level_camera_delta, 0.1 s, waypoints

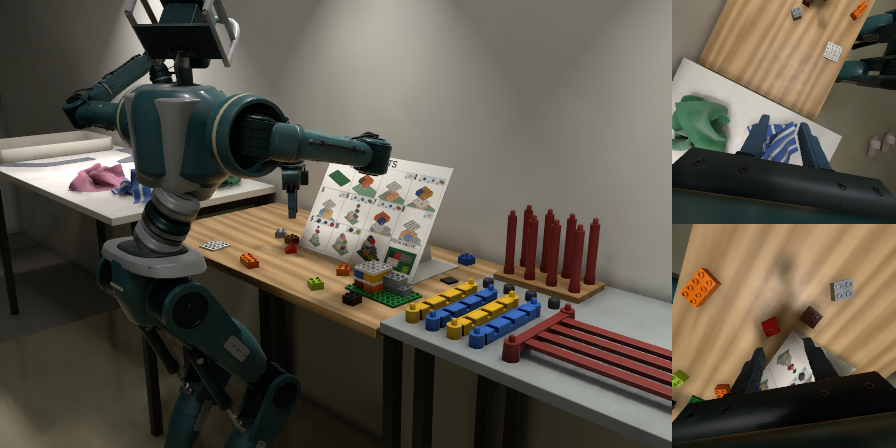R -122 474 1774, 0 100 -1, 1 1 100, 53. L -508 263 2092, 29 94 -18, -54 1 -84, 40. Base. Camera 584, 0 28 96, 100 1 0

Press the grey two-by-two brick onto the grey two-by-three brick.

R465529586501500500500 L500500499500500500500 B501500500
